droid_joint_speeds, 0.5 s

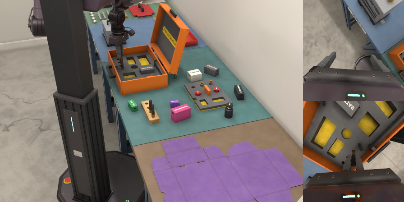R joints 59 11 -110 91 -64 -31 83, 298 5 896, 0 0 -100, -100 9 0, 12. L joints -22 -9 38 119 -62 -68 26, 338 338 969, 34 0 -94, 0 -100 0, 110. Torso joints 943. Base. Camera -1229 -908 1817, 74 36 -57, 42 -91 -3

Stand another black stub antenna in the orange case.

[-0.05, -0.02, -0.04, -0.11, 0.10, -0.01, -0.09, 1.00, 0.00, 0.00, 0.00, 0.00, 0.00, 0.00, 0.00, 0.00, 0.000, 0.000, 0.000, 0.000]
